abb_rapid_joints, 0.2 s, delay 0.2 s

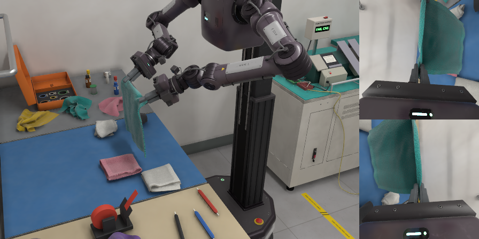R joints 35 42 -81 124 37 -62 -45, 497 -36 1072, 84 21 -49, 50 1 87, 4. L joints 44 76 -83 130 9 -31 -10, 497 156 1072, 80 -38 -46, -50 0 -87, 4. Torso joints 863. Base. Camera 909 1388 1744, -36 -79 -50, -91 42 -1
T_ROB_R: MoveAbsJ [35.4,42.2,-81.2,124.1,37.1,-61.6,-44.9], vmax, fine, tool0;
T_ROB_R: g_MoveTo 3.7;
T_ROB_L: MoveAbsJ [43.6,75.6,-82.5,129.5,9.3,-30.8,-10.1], vmax, fine, tool0;
T_ROB_L: g_MoveTo 3.7;
Set_torso [863.2];
Set_base [0.0,0.0,0.0];

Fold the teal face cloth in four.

T_ROB_R: MoveAbsJ [35.4,42.0,-80.9,123.8,36.9,-61.5,-44.7], vmax, fine, tool0;
T_ROB_R: g_MoveTo 0.0;
T_ROB_L: MoveAbsJ [43.7,75.6,-82.5,129.2,9.2,-30.5,-9.9], vmax, fine, tool0;
T_ROB_L: g_MoveTo 0.0;
Set_base [0.0,0.1,0.0];
